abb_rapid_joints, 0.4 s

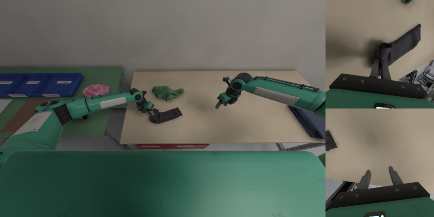R joints 74 66 -95 107 78 -73 22, 522 -382 960, 0 1 -100, 35 -94 0, 54. L joints 56 35 -87 91 84 -58 33, 523 80 844, -13 -42 -90, -26 -86 44, 8. Torso joints 770. Base. Head 0 57. Camera 125 -1 1547, 54 0 -84, 0 -100 0
T_ROB_R: MoveAbsJ [74.3,66.0,-94.9,106.6,78.0,-73.0,22.1], vmax, fine, tool0;
T_ROB_R: g_MoveTo 53.6;
T_ROB_L: MoveAbsJ [56.0,35.0,-87.0,91.1,83.6,-58.4,33.0], vmax, fine, tool0;
T_ROB_L: g_MoveTo 8.1;
Set_torso [770.2];
Set_base [0.0,0.0,0.0];
Set_head [0.1,57.3];

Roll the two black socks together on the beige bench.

T_ROB_L: MoveAbsJ [60.5,31.5,-91.2,94.8,72.3,-65.9,50.1], vmax, fine, tool0;
T_ROB_L: g_MoveTo 5.3;
Set_base [0.0,0.1,0.0];
Set_head [0.2,57.3];
